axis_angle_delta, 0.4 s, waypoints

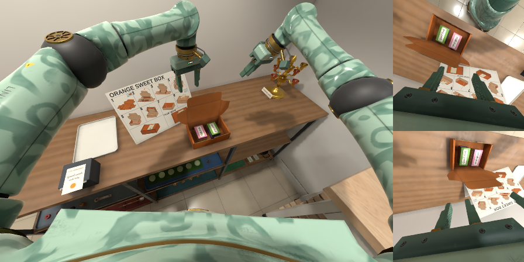R 656 -193 345, 19 44 -88, -62 75 23, 31. L 578 51 330, 0 0 -100, -54 84 0, 66. Base. Head 2 54. Camera 111 2 658, 59 2 -81, 3 -100 0

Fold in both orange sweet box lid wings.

right position: 0.0 0.0 0.0
left position: 0.0 0.0 0.0
base: 3.8 -5.4 11.4
head: -0.1 0.0
